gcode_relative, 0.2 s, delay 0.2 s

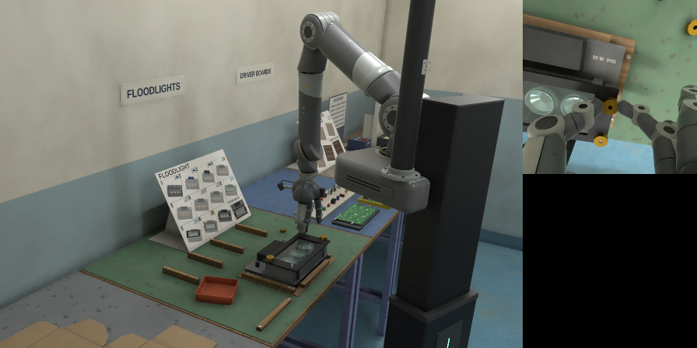R 449 -14 108, 0 -1 -100, 54 -84 0, 19, tips 0 -22 176, 30 105 172, 0 20 178, -30 94 177. Base. Camera -789 1114 830, 76 -57 -31, -59 -81 4

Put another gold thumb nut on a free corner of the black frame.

G91 G1 X0.0 Y0.0 Z0.0 A0.0 B0.0 C0.0 S5.2
M100 (thumb) 0.0 -15.0 5.0
M100 (index) 0.0 -1.1 2.0
M100 (middle) 0.0 21.3 8.7
M100 (ring) 0.0 -0.5 1.1
